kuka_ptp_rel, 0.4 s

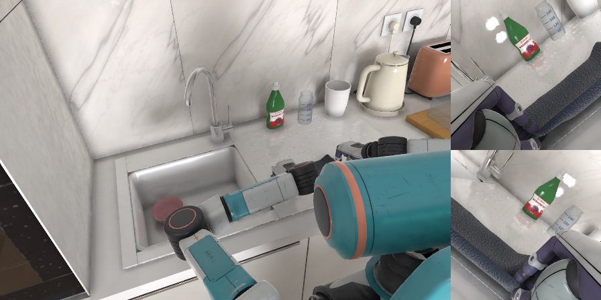R joints 112 72 -115 124 43 -47 69, 545 -247 941, 25 8 -96, 96 9 26, 0, tips 16 37 123, 24 53 121, 7 53 123, -8 29 66, -17 31 58. L joints 83 20 -82 113 28 -90 84, 544 -63 940, 25 -8 -96, -96 7 -26, 0, tips 16 -37 123, 24 -52 120, 7 -51 123, -8 -30 66, -17 -31 59. Torso joints 332. Camera -125 307 1653, 77 -20 -60, -31 -95 -9

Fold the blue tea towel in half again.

R: GRIP(5.7)
R: SET_thumb({thumb_x -0.7, thumb_y -12.8, thumb_z 2.0})
R: SET_index({index_x 1.2, index_y 11.6, index_z 3.0})
R: SET_middle({middle_x -0.2, middle_y 12.8, middle_z 2.4})
R: SET_ring({ring_x -0.7, ring_y 0.7, ring_z 6.6})
R: SET_little({little_x -0.7, little_y 0.0, little_z 4.2})
L: PTP_REL {A1 -0.02, A2 -0.02, A3 -0.02, A4 0.06, A5 -0.04, A6 -0.06, A7 0.05}
L: GRIP(5.4)
L: SET_thumb({thumb_x -1.1, thumb_y 12.3, thumb_z 1.9})
L: SET_index({index_x 1.1, index_y -11.9, index_z 3.0})
L: SET_middle({middle_x 0.8, middle_y -14.7, middle_z 2.8})
L: SET_ring({ring_x -0.8, ring_y 1.3, ring_z 7.2})
L: SET_little({little_x -0.6, little_y 0.1, little_z 3.2})
